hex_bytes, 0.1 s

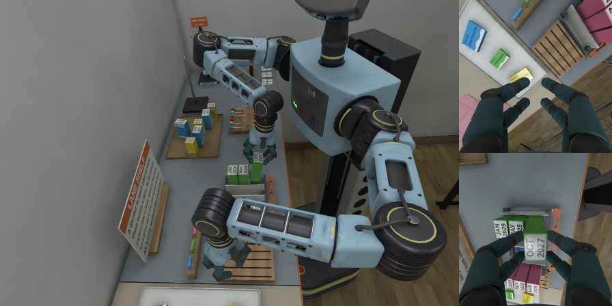R 20 678 660, -17 98 1, 98 17 -6, 30, tips 19 -23 130, 19 23 131, -19 23 131, -19 -24 131. L -77 639 277, 0 100 0, 75 0 66, 17, tips 19 16 131, 19 -16 131, -19 -17 131, -19 16 131. Base. Camera 1656, -8 70 71, 99 12 0

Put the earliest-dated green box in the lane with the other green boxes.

7FE81F8A0800800800DC9800800800800800800800800800800800800800800800800800800D93800800800800800800800800800800800800800800800
